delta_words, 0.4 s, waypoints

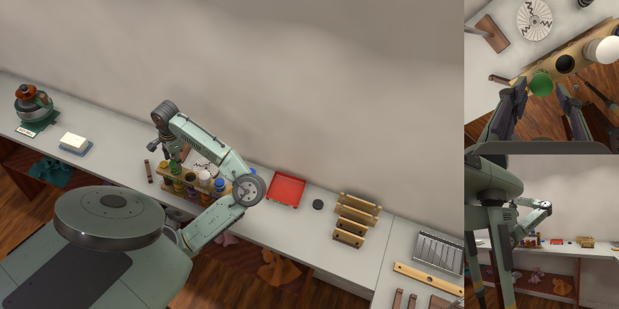R -227 1192 883, -1 100 0, 57 1 -82, 49. Base. Camera 1405, -1 80 60, 100 1 0

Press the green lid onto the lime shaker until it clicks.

R down 8 tipaway 0 close 23 B500500500
